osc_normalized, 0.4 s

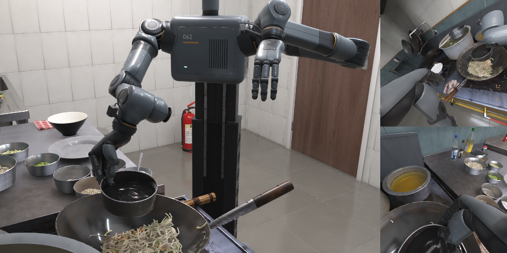R 725 -128 192, 50 22 -84, -16 -93 -34, 0, tips 15 34 123, 23 46 123, 6 51 126, -13 48 121. L 481 237 398, 0 0 -100, -100 0 0, 96, tips 17 13 122, 29 -106 123, 6 -107 125, -18 -107 121. Camera 1516 314 636, -91 -25 -32, -26 97 -1

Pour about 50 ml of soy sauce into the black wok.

[-0.010, 0.003, -0.116, 0.198, -0.048, -0.015, 1.00, 0.000, 0.000, 0.000, 0.000, 0.000, 0.000, 0.000, 0.000, 0.000, 0.000, 0.000, 0.000, 0.000, 0.000, 0.000, 0.000, 0.000, 0.000, -1.00, 0.000, 0.000, 0.000, 0.000, 0.000, 0.000, 0.000, 0.000, 0.000, 0.000, 0.000, 0.000]
